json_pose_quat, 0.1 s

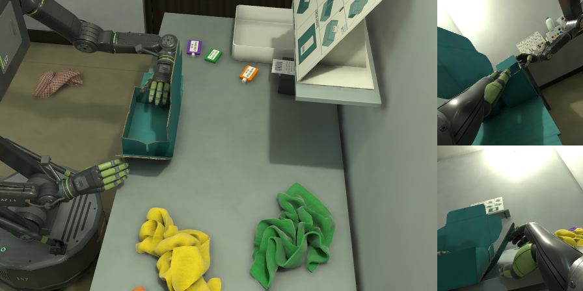R 431 -208 848, 73 67 -14, 53 -42 74, 55, tips 15 11 124, 21 80 125, 4 81 125, -13 81 122, -27 78 110. L 490 104 808, -10 -57 -82, -9 82 -56, 30, tips 57 -103 74, 27 -143 97, 4 -153 102, -18 -145 97, -40 -122 86. Base. Camera 746 -1184 2028, -2 68 -74, 100 7 4
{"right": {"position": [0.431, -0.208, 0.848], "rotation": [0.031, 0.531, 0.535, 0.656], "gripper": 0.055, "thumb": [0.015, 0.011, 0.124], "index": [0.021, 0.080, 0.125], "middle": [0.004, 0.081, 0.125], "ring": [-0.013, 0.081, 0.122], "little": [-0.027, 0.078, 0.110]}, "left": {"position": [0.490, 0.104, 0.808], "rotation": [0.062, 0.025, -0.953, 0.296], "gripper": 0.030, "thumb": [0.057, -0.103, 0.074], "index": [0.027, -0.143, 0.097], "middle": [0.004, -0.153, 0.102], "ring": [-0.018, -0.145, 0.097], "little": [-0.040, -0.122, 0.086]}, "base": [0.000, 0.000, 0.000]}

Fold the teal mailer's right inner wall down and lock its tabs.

{"right": {"position": [0.463, -0.207, 0.857], "rotation": [0.091, 0.495, 0.565, 0.653], "gripper": 0.046, "thumb": [0.015, 0.015, 0.124], "index": [0.021, 0.075, 0.125], "middle": [0.004, 0.076, 0.125], "ring": [-0.013, 0.076, 0.122], "little": [-0.028, 0.079, 0.109]}, "left": {"position": [0.488, 0.104, 0.797], "rotation": [0.081, 0.033, -0.953, 0.290], "gripper": 0.031, "thumb": [0.056, -0.102, 0.075], "index": [0.026, -0.143, 0.097], "little": [-0.042, -0.118, 0.090]}}
